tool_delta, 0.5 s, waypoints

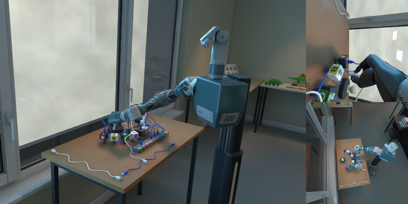R -201 590 1549, -11 67 73, -99 -10 -6, 1, tips 20 34 125, 16 56 126, 6 45 62, -10 43 56, -22 42 51. Base. Camera 714, 2 26 96, 100 -7 0

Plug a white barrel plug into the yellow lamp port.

R509498508500498499499t499510497i502489496r499500500l500500500 B500500500
